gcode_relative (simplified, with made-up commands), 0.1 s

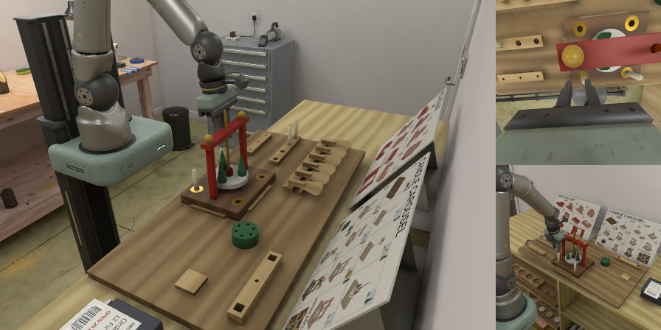R 424 56 985, 15 3 -99, -1 -100 -4, 24. Base. Camera 903 -687 1381, -42 77 -48, 88 48 -1

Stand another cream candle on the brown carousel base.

G91 G1 X6.3 Y18.3 Z6.1 A-0.1 B2.3 C0.0 S32.3
